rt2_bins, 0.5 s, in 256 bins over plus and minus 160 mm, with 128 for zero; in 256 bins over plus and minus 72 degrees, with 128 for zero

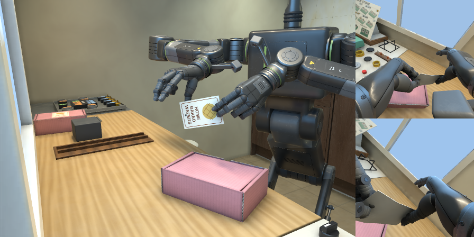R 572 -103 1073, 53 -6 -85, 85 -2 53, 96, tips 19 -14 122, 24 106 124, 6 106 125, -10 40 66, -21 39 60. L 501 -7 1060, 26 -74 -62, -94 -33 0, 0, tips 15 -40 124, 24 -50 126, 6 -53 125, -10 -40 64, -22 -39 58. Base. Camera 1127 376 1223, -74 -62 -24, -64 77 -3

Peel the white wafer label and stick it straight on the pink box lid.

0 128 128 128 128 128 128 0 127 128 128 128 128 128 128 128 128 128 128 128 128 128 128 128 128 128 128 128 128 255 128 125 127 127 129 127 128 129 127 128 128 125 128 128 126 128 128 128
